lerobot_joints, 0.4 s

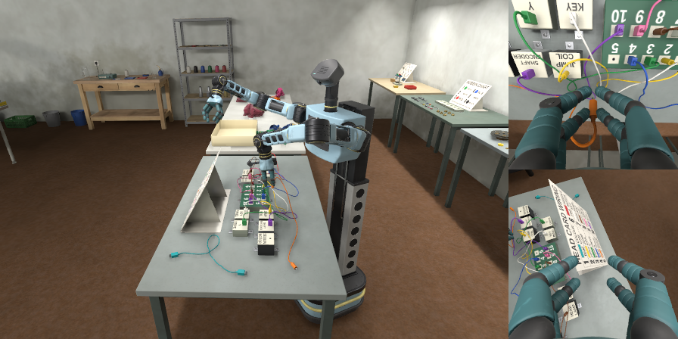R joints 101 63 -70 74 -75 90 -120, 570 -364 423, 40 40 -82, 71 -71 -1, 40, tips 19 -28 131, 19 28 131, -19 28 131, -19 -28 131. L joints 112 18 -116 100 115 -74 136, 410 42 191, -12 6 -99, -42 -91 -1, 3, tips 19 10 131, 19 -10 131, -19 -11 132, -19 11 132. Torso joints 732. Base. Camera 975 1245 888, -34 -84 -43, -92 38 -2
{"right_j1.pos": 101.3, "right_j2.pos": 63.2, "right_j3.pos": -70.5, "right_j4.pos": 73.6, "right_j5.pos": -74.7, "right_j6.pos": 90.3, "right_j7.pos": -119.6, "right_grip.pos": 36, "right_thumb_x.pos": 18.6, "right_thumb_y.pos": -28.1, "right_thumb_z.pos": 130.9, "right_index_x.pos": 18.6, "right_index_y.pos": 28.1, "right_index_z.pos": 130.9, "right_middle_x.pos": -18.6, "right_middle_y.pos": 28.1, "right_middle_z.pos": 131.2, "right_ring_x.pos": -18.6, "right_ring_y.pos": -27.8, "right_ring_z.pos": 131.4, "left_j1.pos": 112.5, "left_j2.pos": 18.5, "left_j3.pos": -116.3, "left_j4.pos": 99.8, "left_j5.pos": 114.8, "left_j6.pos": -74.5, "left_j7.pos": 136.3, "left_grip.pos": 3, "left_thumb_x.pos": 18.6, "left_thumb_y.pos": 9.8, "left_thumb_z.pos": 131.2, "left_index_x.pos": 18.6, "left_index_y.pos": -9.6, "left_index_z.pos": 131.1, "left_middle_x.pos": -18.6, "left_middle_y.pos": -11.5, "left_middle_z.pos": 131.6, "left_ring_x.pos": -18.6, "left_ring_y.pos": 11.5, "left_ring_z.pos": 131.6, "t1.pos": 731.7, "forward.pos": 0.0, "left.pos": 0.0, "turn_left.pos": 0.0}

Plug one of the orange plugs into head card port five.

{"right_j1.pos": 101.5, "right_j2.pos": 63.1, "right_j3.pos": -70.5, "right_j4.pos": 74.2, "right_j5.pos": -74.9, "right_j6.pos": 90.3, "right_j7.pos": -119.0, "right_grip.pos": 36, "right_thumb_x.pos": 18.6, "right_thumb_y.pos": -28.1, "right_thumb_z.pos": 130.9, "right_index_x.pos": 18.6, "right_index_y.pos": 28.2, "right_index_z.pos": 130.8, "right_middle_x.pos": -18.6, "right_middle_y.pos": 28.3, "right_middle_z.pos": 131.2, "right_ring_x.pos": -18.6, "right_ring_y.pos": -27.9, "right_ring_z.pos": 131.4, "left_j1.pos": 112.6, "left_j2.pos": 19.2, "left_j3.pos": -116.4, "left_j4.pos": 100.4, "left_j5.pos": 114.6, "left_j6.pos": -74.3, "left_j7.pos": 136.2, "left_grip.pos": 3, "left_thumb_x.pos": 18.6, "left_thumb_y.pos": 9.3, "left_thumb_z.pos": 131.4, "left_index_x.pos": 18.6, "left_index_y.pos": -9.3, "left_index_z.pos": 131.2, "left_middle_x.pos": -18.6, "left_middle_y.pos": 24.5, "left_middle_z.pos": 106.7, "left_ring_x.pos": -18.6, "left_ring_y.pos": -24.5, "left_ring_z.pos": 106.7, "t1.pos": 731.7, "forward.pos": 19.4, "left.pos": -63.4, "turn_left.pos": -0.1}
